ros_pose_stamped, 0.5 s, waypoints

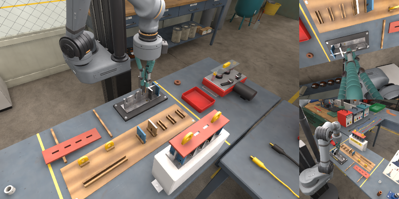R -41 412 139, 0 0 -100, 87 50 0, 8. Base. Camera 304 847 595, -46 -53 -71, -79 61 6
pose: {position: {x: -0.0414, y: 0.4121, z: 0.1390}, orientation: {x: 0.500, y: 0.866, z: -0.002, w: 0.001}}
gripper: {position: 0.0080}
base: {forward: 0.0000, left: 0.0000, turn_left: 0.000}

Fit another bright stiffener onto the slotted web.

pose: {position: {x: -0.0414, y: 0.4122, z: 0.1297}, orientation: {x: 0.497, y: 0.868, z: -0.002, w: 0.001}}
gripper: {position: 0.0002}
base: {forward: -0.0002, left: 0.0001, turn_left: 0.000}
